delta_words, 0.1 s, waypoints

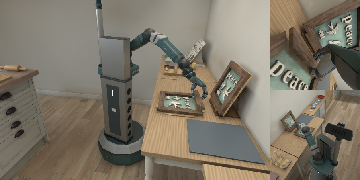R 414 507 979, -13 90 -42, 96 0 -29, 32, tips 15 25 124, 24 71 125, 6 73 125. Base. Camera 1432, 0 42 91, 100 -1 0

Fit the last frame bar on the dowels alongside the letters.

R down 1 away 1 tipaway 0 close 14t501532488i498484496m499480493
